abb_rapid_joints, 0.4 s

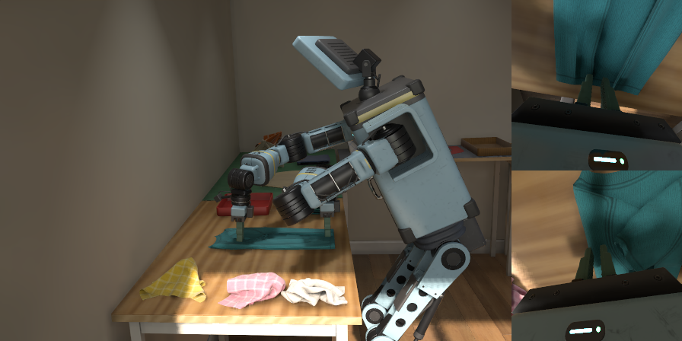R joints 100 -6 -93 56 76 -78 64, 554 70 823, 8 1 -100, -1 -100 -1, 14. L joints 86 15 -97 128 60 -96 113, 250 15 817, 0 0 -100, 0 -100 0, 16. Torso joints 431. Base. Camera 253 1685 1430, 14 -97 -22, -99 -13 -6
T_ROB_R: MoveAbsJ [100.0,-5.8,-93.0,56.0,75.5,-78.4,64.2], vmax, fine, tool0;
T_ROB_R: g_MoveTo 14.0;
T_ROB_L: MoveAbsJ [86.2,14.7,-96.6,127.9,60.5,-95.9,113.2], vmax, fine, tool0;
T_ROB_L: g_MoveTo 16.4;
Set_torso [430.6];
Set_base [0.0,0.0,0.0];

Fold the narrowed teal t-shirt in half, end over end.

T_ROB_R: MoveAbsJ [103.6,0.2,-89.8,62.2,79.7,-84.1,63.0], vmax, fine, tool0;
T_ROB_R: g_MoveTo 30.1;
T_ROB_L: MoveAbsJ [90.8,17.4,-90.0,129.1,68.4,-98.4,110.1], vmax, fine, tool0;
T_ROB_L: g_MoveTo 30.2;
